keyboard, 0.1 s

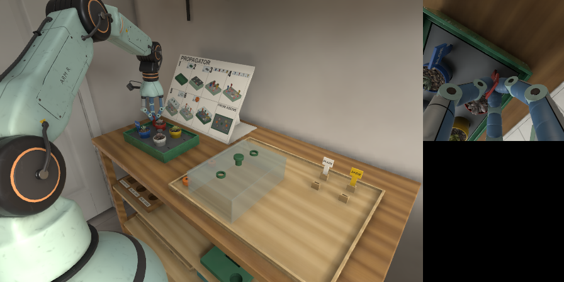R -249 402 925, -7 100 -5, 66 9 75, 1, tips 0 -9 147, 6 5 145, -6 5 146. Base. Camera 474, -1 49 87, 100 3 0

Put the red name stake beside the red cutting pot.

> x1 thumb 0 -6 3 index 4 4 3 middle -4 4 3
